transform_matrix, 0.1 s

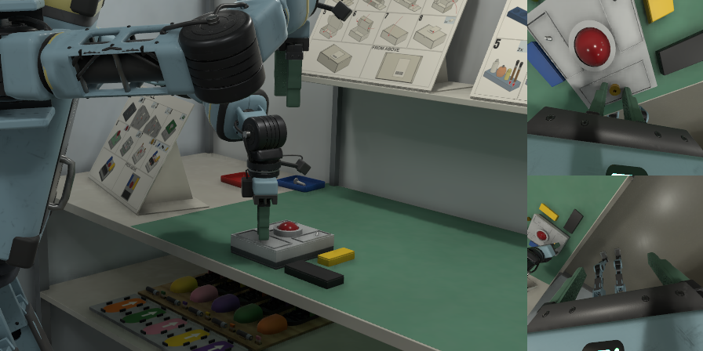R 445 -168 1172, 0 0 -100, 0 -100 0, 110. L 460 159 839, 1 1 -100, -6 -100 -1, 27. Base. Camera 214 -1504 1362, 14 96 -23, 99 -14 2
right matrix: 1.000 0.000 0.002 0.445 0.000 -1.000 0.001 -0.168 0.002 -0.001 -1.000 1.172; gripper: 0.110
left matrix: 0.998 -0.059 0.011 0.460 -0.059 -0.998 0.009 0.159 0.010 -0.010 -1.000 0.839; gripper: 0.027
base: 0.000 0.000 0.000

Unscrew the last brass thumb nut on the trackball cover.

left matrix: 0.848 -0.529 0.008 0.461 -0.529 -0.848 0.010 0.159 0.002 -0.013 -1.000 0.840
